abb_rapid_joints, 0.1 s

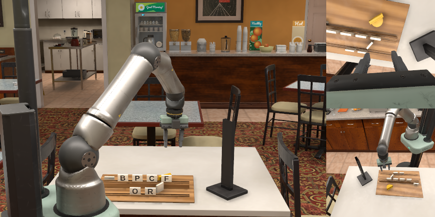R joints -15 41 25 87 -17 58 -29, 526 311 204, -4 2 -100, 96 -29 -4, 52. Torso joints 578. Base. Camera -280 -1152 729, 45 87 -22, 89 -46 -1
MoveAbsJ [-15.1,40.7,25.1,86.8,-16.6,57.6,-29.1], vmax, fine, tool0;
g_MoveTo 51.8;
Set_torso [577.6];
Set_base [0.0,0.0,0.0];

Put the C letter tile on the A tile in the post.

MoveAbsJ [-21.6,42.6,21.8,89.1,-18.1,55.6,-18.9], vmax, fine, tool0;
Set_base [-0.1,0.1,0.0];
